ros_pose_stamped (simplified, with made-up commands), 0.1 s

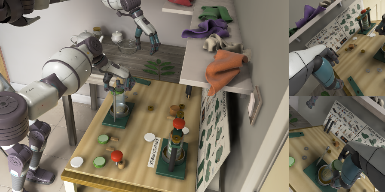R 623 29 151, 2 0 -100, 96 29 2, 24, tips 24 28 133, 25 88 135, 8 55 83. L 667 343 231, 2 0 -100, -95 31 -2, 63, tips 21 -16 153, 34 -100 155, 9 -99 155. Base. Camera 936 -907 841, -16 80 -58, 97 24 6
right_pose: {position: {x: 0.6232, y: 0.0290, z: 0.1512}, orientation: {x: 0.595, y: 0.804, z: 0.007, w: 0.006}}
right_gripper: {position: 0.0238}
right_thumb: {thumb_x: 0.0240, thumb_y: 0.0276, thumb_z: 0.1332}
right_index: {index_x: 0.0250, index_y: 0.0884, index_z: 0.1347}
right_middle: {middle_x: 0.0084, middle_y: 0.0552, middle_z: 0.0831}
left_pose: {position: {x: 0.6673, y: 0.3434, z: 0.2311}, orientation: {x: -0.586, y: 0.810, z: -0.006, w: 0.008}}
left_gripper: {position: 0.0626}
left_thumb: {thumb_x: 0.0213, thumb_y: -0.0164, thumb_z: 0.1534}
left_index: {index_x: 0.0339, index_y: -0.0996, index_z: 0.1548}
left_middle: {middle_x: 0.0092, middle_y: -0.0991, middle_z: 0.1548}
base: {forward: 0.0000, left: 0.0000, turn_left: 0.000}

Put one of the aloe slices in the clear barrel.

right_pose: {position: {x: 0.6234, y: 0.0289, z: 0.1466}, orientation: {x: 0.595, y: 0.804, z: 0.007, w: 0.006}}
right_gripper: {position: 0.0210}
right_thumb: {thumb_x: 0.0239, thumb_y: 0.0289, thumb_z: 0.1324}
right_index: {index_x: 0.0248, index_y: 0.0863, index_z: 0.1340}
right_middle: {middle_x: 0.0084, middle_y: 0.0547, middle_z: 0.0834}
left_pose: {position: {x: 0.6673, y: 0.3435, z: 0.2311}, orientation: {x: -0.586, y: 0.810, z: -0.006, w: 0.008}}
left_gripper: {position: 0.0629}
left_thumb: {thumb_x: 0.0212, thumb_y: -0.0166, thumb_z: 0.1534}
left_index: {index_x: 0.0334, index_y: -0.0999, index_z: 0.1549}
left_middle: {middle_x: 0.0092, middle_y: -0.0990, middle_z: 0.1548}
base: {forward: -0.0001, left: 0.0000, turn_left: 0.000}
